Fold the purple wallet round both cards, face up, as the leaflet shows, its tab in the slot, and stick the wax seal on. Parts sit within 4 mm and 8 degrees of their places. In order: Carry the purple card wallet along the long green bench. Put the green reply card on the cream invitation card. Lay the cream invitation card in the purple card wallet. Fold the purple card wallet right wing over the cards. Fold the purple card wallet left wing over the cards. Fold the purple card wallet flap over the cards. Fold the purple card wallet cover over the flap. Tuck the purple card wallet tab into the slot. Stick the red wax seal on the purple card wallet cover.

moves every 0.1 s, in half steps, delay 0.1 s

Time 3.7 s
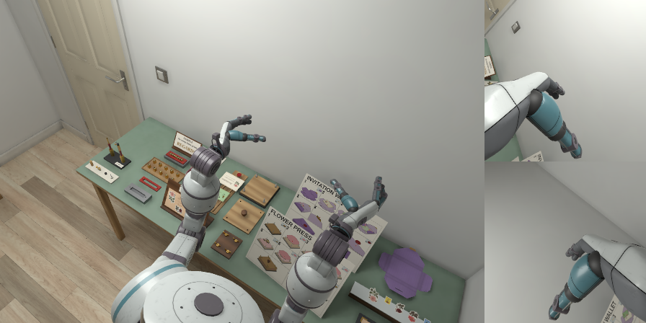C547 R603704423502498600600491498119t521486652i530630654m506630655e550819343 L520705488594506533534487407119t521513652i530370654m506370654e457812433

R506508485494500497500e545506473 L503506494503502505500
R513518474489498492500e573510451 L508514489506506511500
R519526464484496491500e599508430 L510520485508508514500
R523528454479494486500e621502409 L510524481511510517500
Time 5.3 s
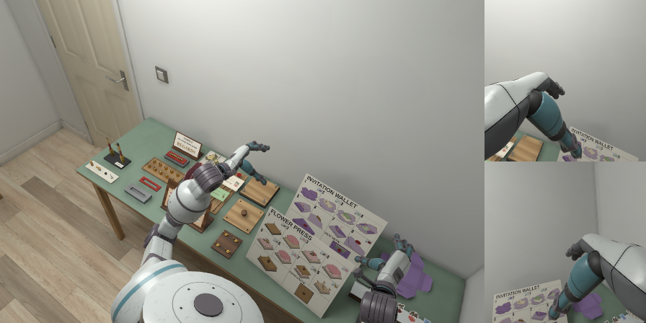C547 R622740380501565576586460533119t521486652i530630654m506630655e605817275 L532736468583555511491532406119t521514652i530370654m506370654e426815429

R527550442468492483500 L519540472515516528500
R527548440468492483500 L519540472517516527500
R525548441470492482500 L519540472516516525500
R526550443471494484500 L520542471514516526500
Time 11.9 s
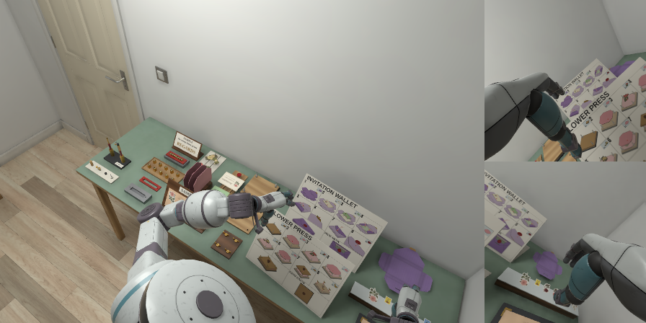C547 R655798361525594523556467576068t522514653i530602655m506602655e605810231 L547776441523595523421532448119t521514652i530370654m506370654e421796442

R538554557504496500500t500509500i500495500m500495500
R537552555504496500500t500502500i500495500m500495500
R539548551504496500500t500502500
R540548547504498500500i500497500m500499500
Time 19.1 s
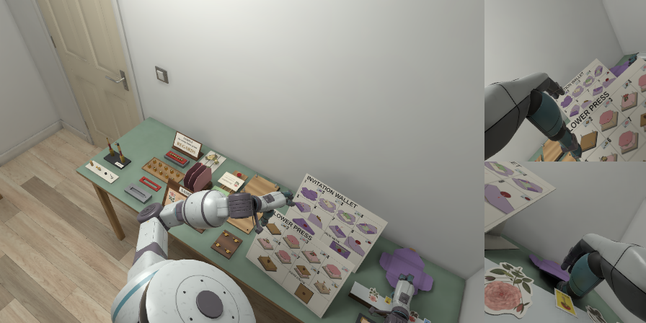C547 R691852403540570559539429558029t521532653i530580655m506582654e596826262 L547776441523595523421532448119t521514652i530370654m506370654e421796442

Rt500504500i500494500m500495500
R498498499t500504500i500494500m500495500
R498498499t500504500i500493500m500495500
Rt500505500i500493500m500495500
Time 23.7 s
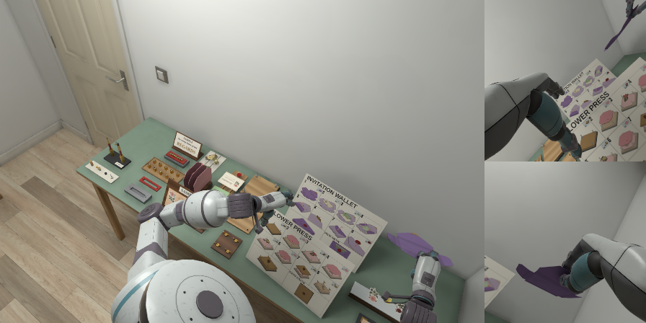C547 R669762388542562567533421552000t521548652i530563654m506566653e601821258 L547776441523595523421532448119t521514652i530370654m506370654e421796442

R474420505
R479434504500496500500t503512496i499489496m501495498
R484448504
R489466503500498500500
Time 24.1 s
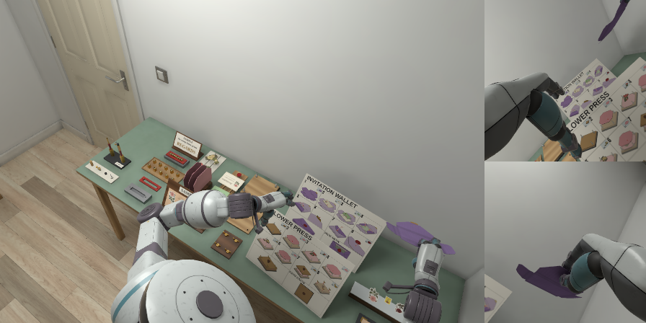C547 R663745389540562568531421553000t521548652i530563654m506565653e608814263 L547776441523595523421532448119t521514652i530370654m506370654e421796442

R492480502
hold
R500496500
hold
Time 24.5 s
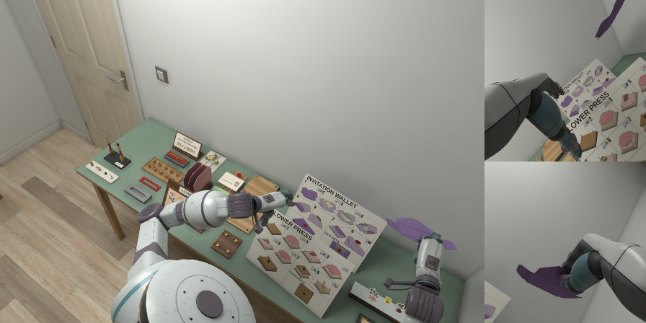C547 R662740390539562568531422554000t521547652i529563654m506565653e610811265 L547776441523595523421532448119t521514652i530370654m506370654e421796442

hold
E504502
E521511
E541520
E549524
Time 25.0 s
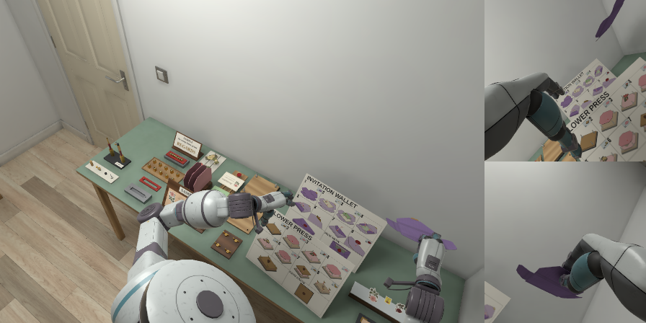C547 R662740390539562568531421554000t521547652i529563654m506565653e610811265 L547776441523595523421532448119t521514652i530370654m506370654e421796442

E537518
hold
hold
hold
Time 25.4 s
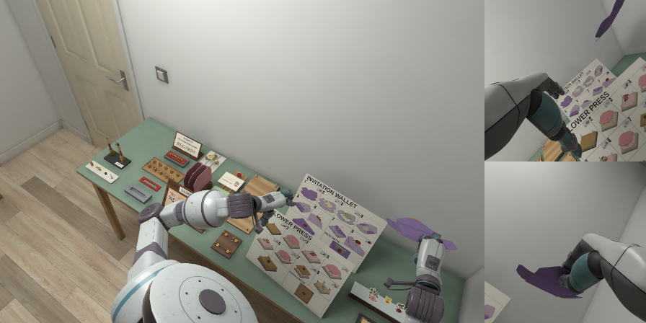C547 R662740390539562568531421554000t521547652i529563654m506565653e610811265 L547776441523595523421532448119t521514652i530370654m506370654e421796442

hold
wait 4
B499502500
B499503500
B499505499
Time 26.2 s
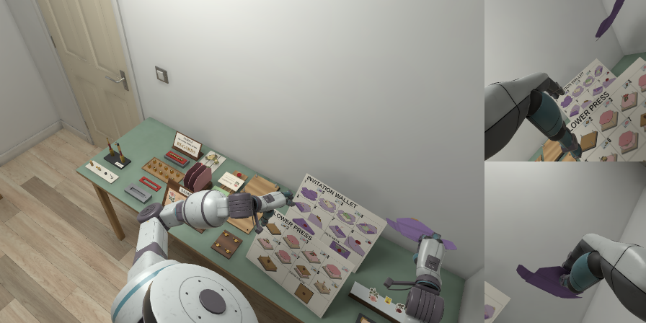C547 R662740390539562568531421554000t521547652i529563654m506565653e610811265 L547776442523595523421532448119t521514652i530370654m506370654e421796442

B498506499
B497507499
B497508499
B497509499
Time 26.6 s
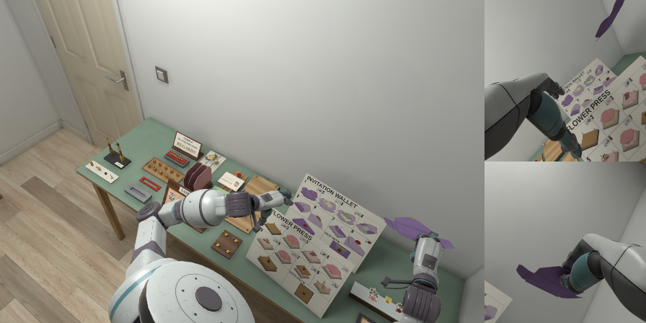C547 R659740391539562568531421554000t521547652i529563654m506565653e607811266 L545777443523595523421532448119t521514652i530370654m506370654e419796443

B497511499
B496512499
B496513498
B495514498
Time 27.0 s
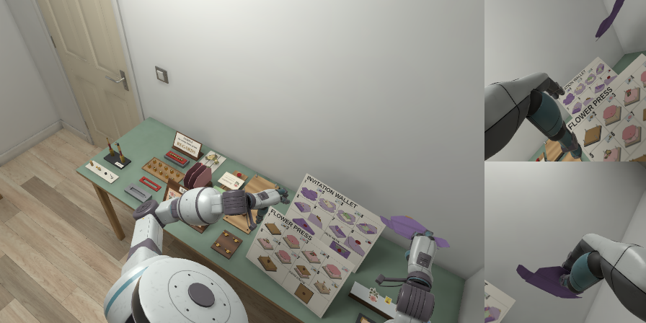C547 R656740392539562568531421554000t521547652i529563654m506565653e603811268 L541776445523595523421532448119t521514652i530370654m506370654e415796446

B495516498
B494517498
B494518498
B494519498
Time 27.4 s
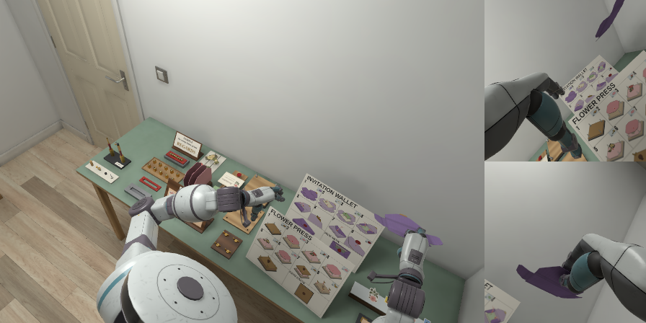C547 R650740394540562568531421553000t521547652i529563654m506565653e597811271 L536776448523595522420532449119t521514652i530370654m506370654e410796450

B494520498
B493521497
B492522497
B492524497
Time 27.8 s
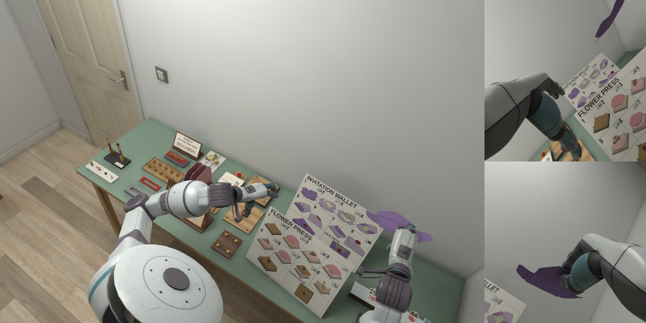C547 R643740398540562567532421553000t521547652i529563654m506565653e589811274 L529776452523595522420532449119t521514652i530370654m506370654e403796455

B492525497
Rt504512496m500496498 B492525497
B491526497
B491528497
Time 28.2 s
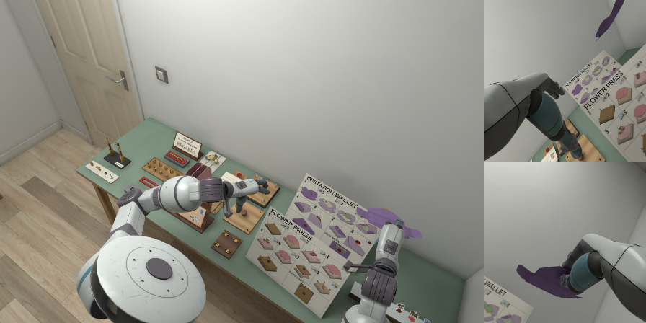C547 R634740402541562567532421553000t522547652i529563654m506565653e579811279 L521776457524595522419532450119t521514652i530370654m506370654e395796461

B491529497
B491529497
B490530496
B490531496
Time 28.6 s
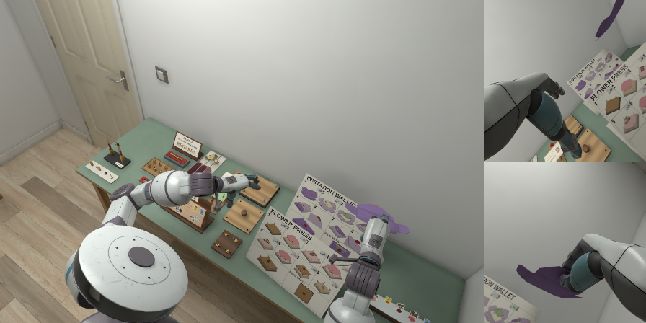C547 R624740407542562567533421553000t522547652i529563654m506565653e567811284 L511776463524595522419532451119t521514652i530370654m506370654e385796469

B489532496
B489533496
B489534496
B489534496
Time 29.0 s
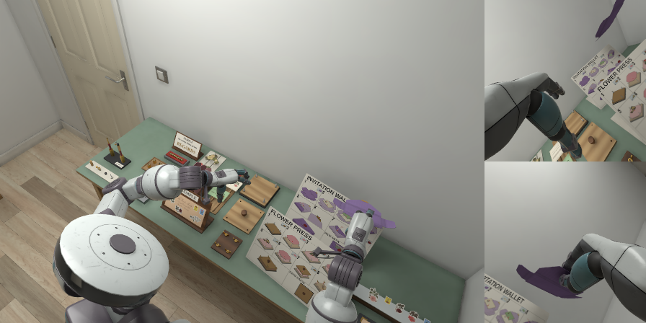C547 R612740412542562566533421552000t522547652i529563654m506565653e554811290 L501776470524595522418532452119t521514652i530370654m506370654e375796477

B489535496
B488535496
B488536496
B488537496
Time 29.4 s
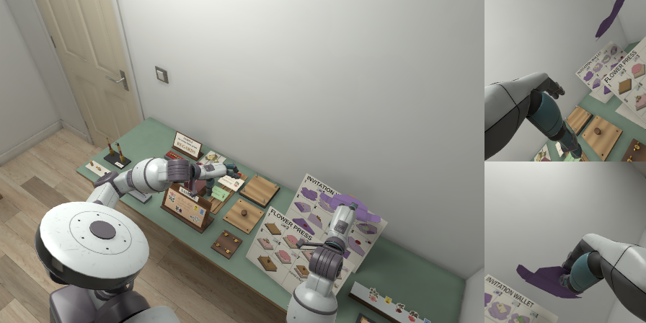C547 R600740419543562566534421552000t522547652i529563654m506565653e540811298 L489777478524595521418532453119t521514652i530370654m506370654e363796486

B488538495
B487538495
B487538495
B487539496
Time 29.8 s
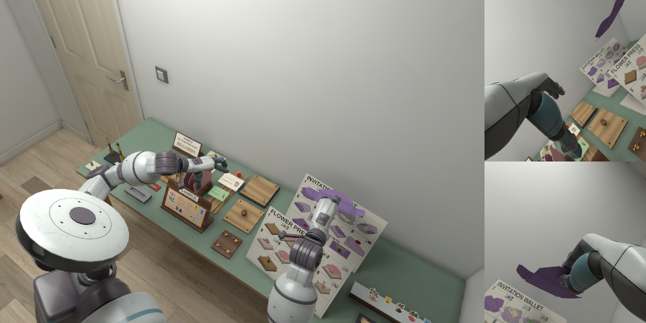C547 R587740426544562565535421551000t522547652i529563654m506565653e525811305 L476776486525595521417532454119t521514652i530370654m506370654e351796496

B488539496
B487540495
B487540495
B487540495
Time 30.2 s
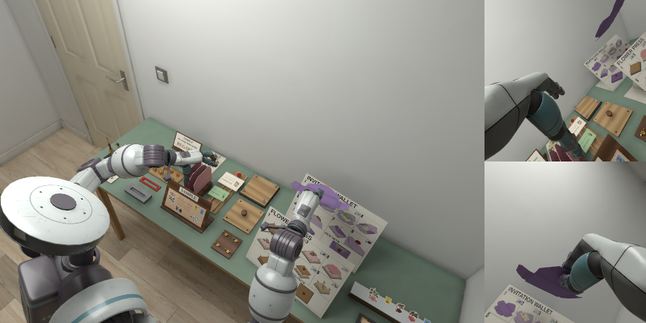C547 R573740433545562564535421551000t522547652i529563654m506565653e510811314 L463776495525595521417532455119t521514652i530370654m506370654e338796507

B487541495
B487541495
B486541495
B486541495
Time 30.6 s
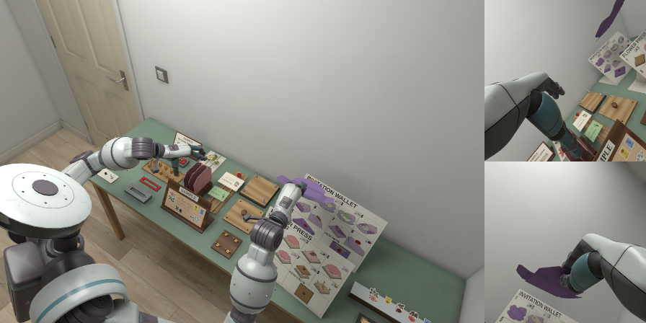C547 R559740441546562564536421550000t522547652i529563654m506565653e494811322 L450776505525595520416532456119t521514652i530370654m506370654e325796518

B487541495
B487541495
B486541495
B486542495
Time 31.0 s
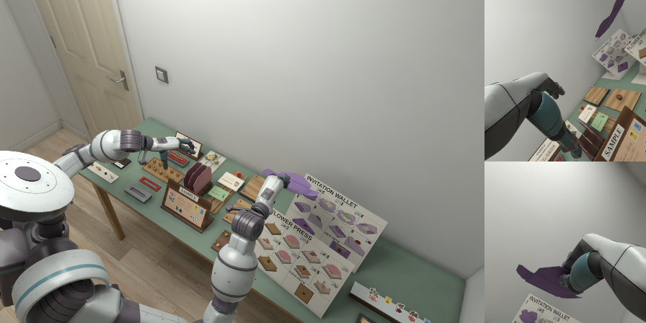C547 R544740449547562563537421550000t522547652i529563654m506565653e478811331 L437776514526595520415532458119t521514652i530370654m506370654e312796530

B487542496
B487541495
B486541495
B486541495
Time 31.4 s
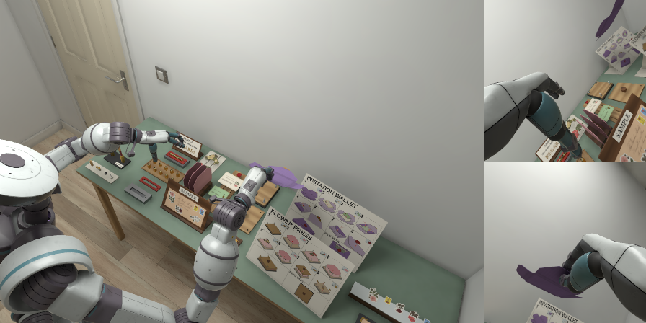C547 R530740458548562562538421549000t522547652i529563654m506565653e462811341 L423776525526595519415532459119t521514652i530370654m506370654e299796542

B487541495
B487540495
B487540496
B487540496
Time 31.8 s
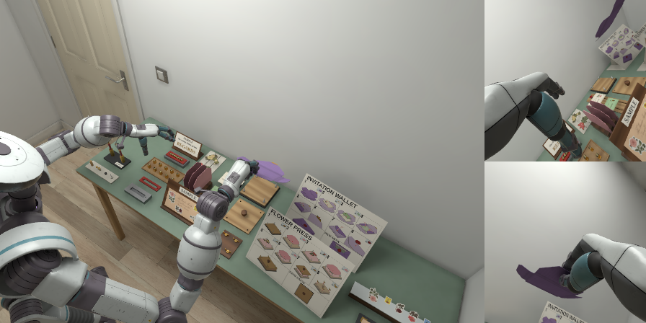C547 R516740466549562562538421548000t522547652i529563654m506565653e446811351 L411776535526595519414532460119t521514652i530370654m506370654e286796554

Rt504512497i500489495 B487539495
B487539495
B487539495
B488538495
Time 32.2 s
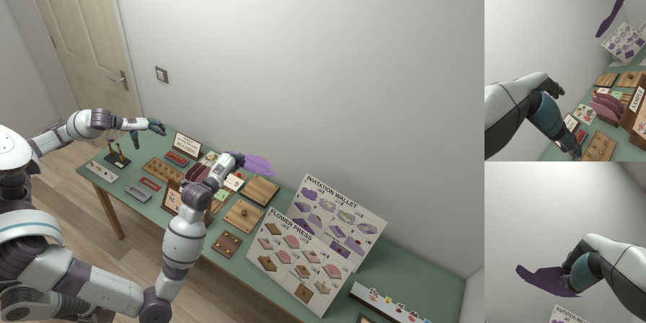C547 R503740475550562561539421548000t522547653i530562654m506565653e431811360 L398776545526595519413532461119t521514652i530370654m506370654e274796566

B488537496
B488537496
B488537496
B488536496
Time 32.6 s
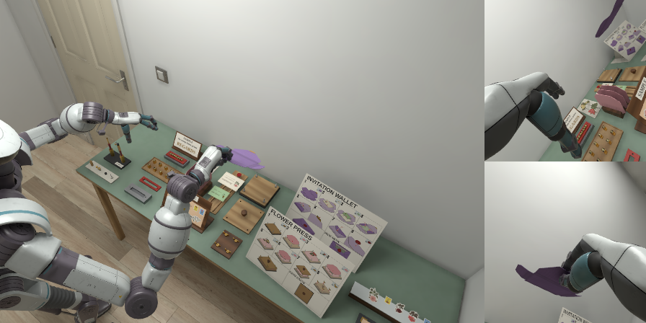C547 R490740483550562560540421547000t522547653i531562654m506565653e417811369 L387777555527595518413532462119t521514652i530370654m506370654e263796577

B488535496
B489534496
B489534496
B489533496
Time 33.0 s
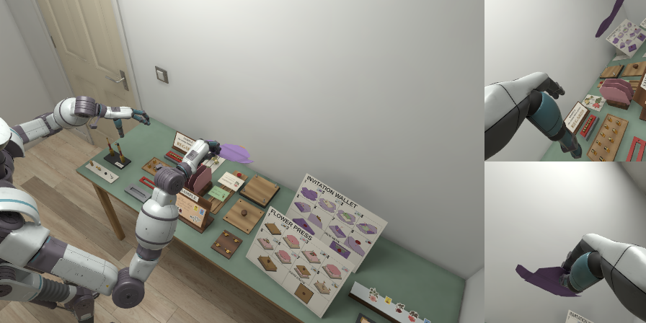C547 R478740491551562560540421547000t522547653i531562654m506565653e404811378 L376776564527595518412532464119t521514652i530370654m506370654e252796588

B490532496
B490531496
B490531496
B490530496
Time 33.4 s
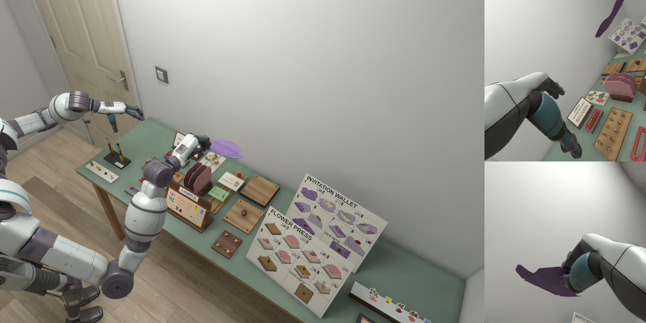C547 R468740498552562559541421546000t522547653i531562654m506565653e392811387 L366776572527595518412532465119t521514652i530370654m506370654e243796598

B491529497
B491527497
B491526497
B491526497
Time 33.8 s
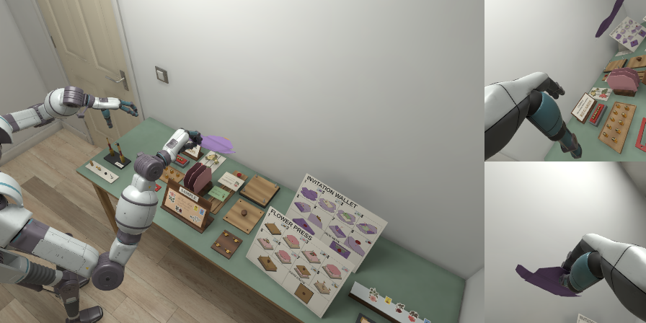C547 R458740505553562558541421546000t522547653i531562654m506565653e382811394 L357776580527595517412532466119t521514652i530370654m506370654e234796607

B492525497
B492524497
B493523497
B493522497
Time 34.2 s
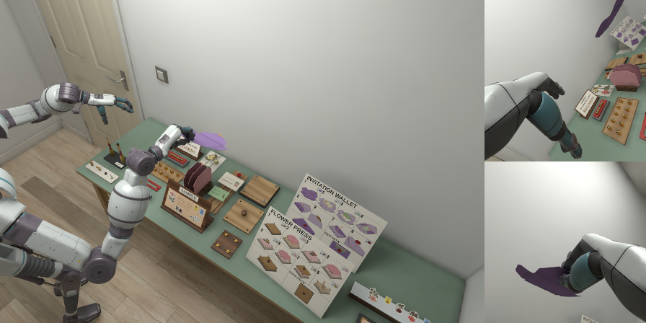C547 R450740511553562558542421546000t522547653i531562654m506565653e372811401 L350776587527595517411532466119t521514652i530370654m506370654e227796615

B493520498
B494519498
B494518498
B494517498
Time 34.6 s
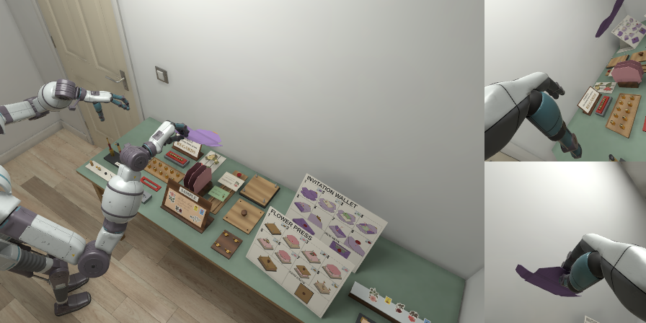C547 R444740516554562557542421545000t522547653i531562654m506565653e365811406 L344776593528595517411532467119t521514652i530370654m506370654e221796622

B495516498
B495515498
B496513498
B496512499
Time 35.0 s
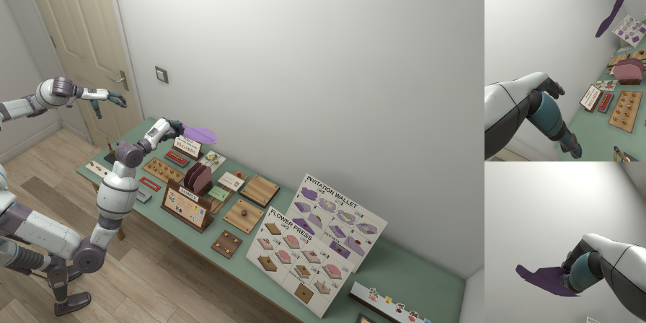C547 R439740520554562557542421545000t522547653i531562654m506565653e359811411 L339776597528595517411532468119t521514652i530370654m506370654e217796627

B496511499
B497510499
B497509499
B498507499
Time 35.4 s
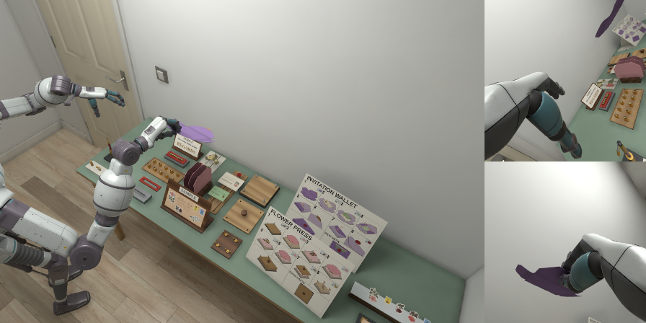C547 R435740523554562557543421545000t522547653i531562654m506565653e355811414 L336776600528595517411532468119t521514652i530370654m506370654e214796631

B498506499
B498505499
B499503499
B499502500
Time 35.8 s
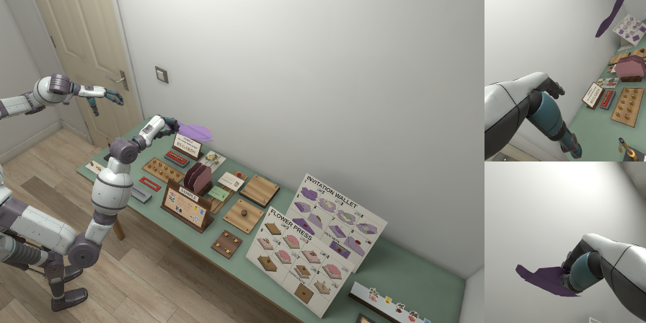C547 R433740524554562557543421545000t522547653i531562654m506565653e353811415 L334776602528595516411532468119t521514652i530370654m506370654e212796633

hold
B500502500
B500505499
B500509499
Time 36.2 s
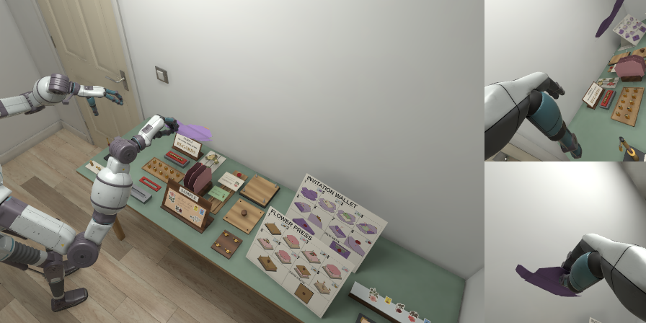C547 R433740524554562557543421545000t522547653i531562654m506565653e352811416 L334776602528595517411532468119t521514652i530370654m506370654e211796633

B500514499
B500518499
B499521498
B499524497
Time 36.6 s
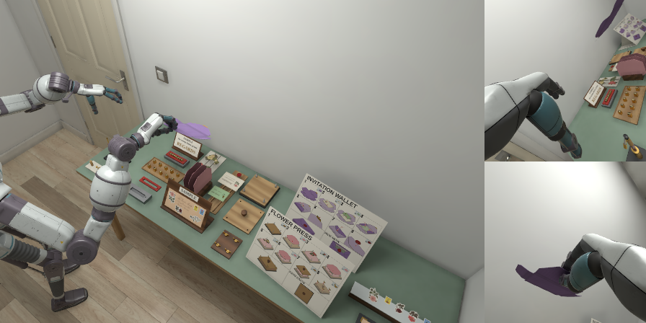C547 R430740528554562557543421545000t522547653i531562654m506565653e349811420 L332776607528595517411532469119t521514652i530370654m506370654e209796638

B499527497
B499530497
B499532497
B499534497
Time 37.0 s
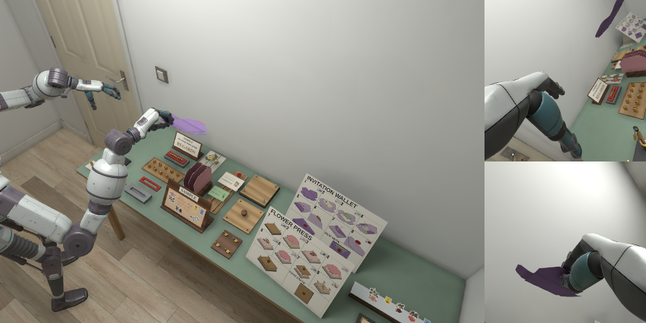C547 R425740536555562556543421544000t522547653i531562654m506565653e343811429 L327776616528595516410532469119t521514652i530370654m506370654e205796648

B499536497
B499537497
B499538496
B499538496
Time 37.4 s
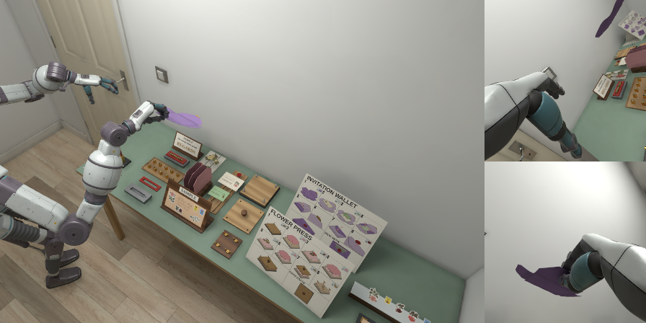C547 R418740548555562556544421544000t522547653i531562654m506565653e335811442 L321776629528595516410532470119t521514652i530370654m506370654e199796662

B499538496
B498537497
B498536497
B499535497
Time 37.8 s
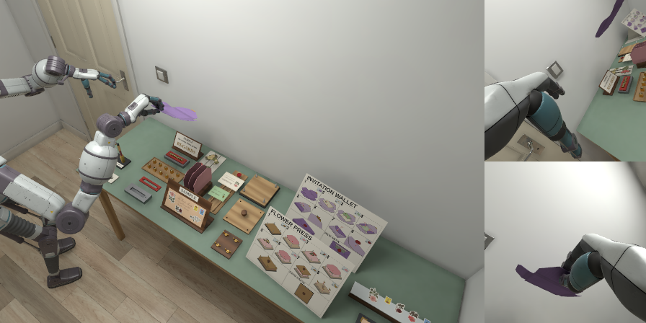C547 R410740561556562555544421543000t522547653i531562654m506565653e326811455 L314777642528595516410532471119t521514652i530370654m506370654e193796677

B499533497
B499531497
B499528497
B500525497
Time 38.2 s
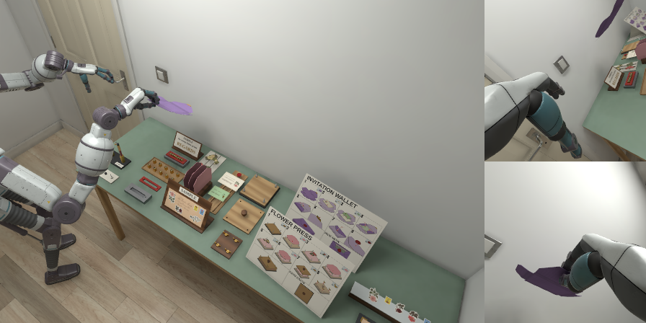C547 R403740572557562554544421543000t522547653i531562654m506565653e319811467 L308777654528595515409532472119t521514652i530370654m506370654e187796690

B500521498
B499518498
B499514499
B500511499
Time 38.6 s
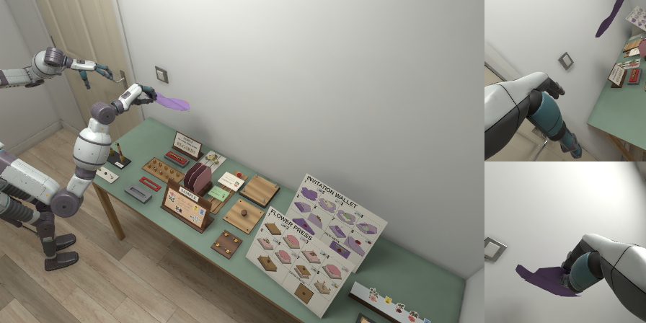C547 R399740579557562554545421543000t522547653i531562654m506565653e314811474 L305777662529595515409532473119t521514652i530370654m506370654e184796698

B500507500
hold
hold
hold
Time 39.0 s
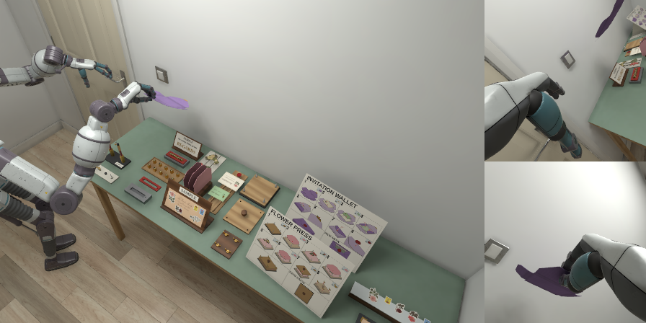C547 R398740582557562554545421543000t522547653i531562654m506565653e312811477 L303777665529595515409532473119t521514652i530370654m506370654e183796701

hold
hold
hold
hold
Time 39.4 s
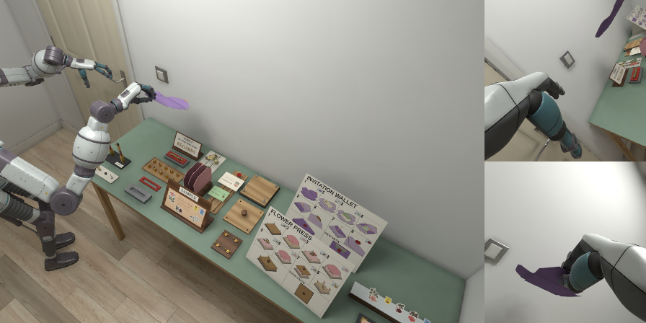C547 R398740581557562554545421543000t522547653i531562654m506565653e312811477 L303776664529595515409532473119t521514652i530370654m506370654e183796701

hold
hold
R493504506
R484510515500502500500
